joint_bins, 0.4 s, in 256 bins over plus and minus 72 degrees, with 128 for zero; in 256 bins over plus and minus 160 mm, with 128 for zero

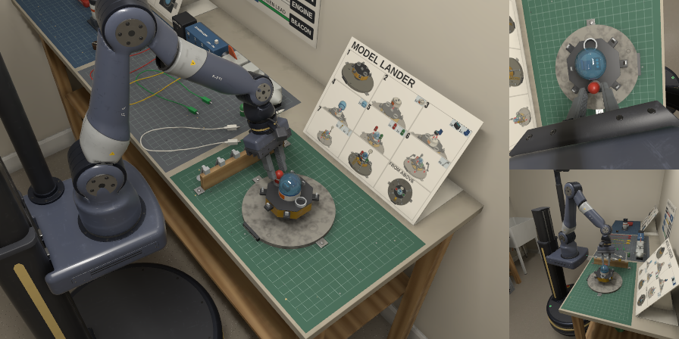R joints 9 25 104 -26 46 81, 450 -128 110, 10 -33 -94, -95 -30 0, 28. Torso joints 475. Base. Camera -36 -890 1096, 33 59 -74, 87 -49 -1

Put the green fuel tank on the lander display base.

115 120 127 137 136 110 91 128 128 128 128
